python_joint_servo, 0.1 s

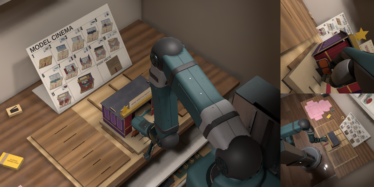R joints 101 68 122 -69 -19, -26 -475 46, -26 -34 -90, 9 -94 33, 0, tips 11 42 123, 16 54 126, 7 45 62. Torso joints 782. Base. Camera 669 324 1380, -45 -52 -73, -75 66 0
arm.servo_j([1.756, 1.195, 2.125, -1.198, -0.330])
arm.gripper.move(0.000)
arm.move_thumb(0.011, 0.042, 0.123)
arm.move_index(0.016, 0.054, 0.126)
arm.move_middle(0.007, 0.045, 0.062)
torso.move(0.782)
base.move(0.000, 0.000, 0.000)

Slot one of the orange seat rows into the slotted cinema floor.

arm.servo_j([1.751, 1.206, 2.113, -1.194, -0.327])
arm.move_thumb(0.013, 0.043, 0.123)
arm.move_index(0.016, 0.052, 0.125)
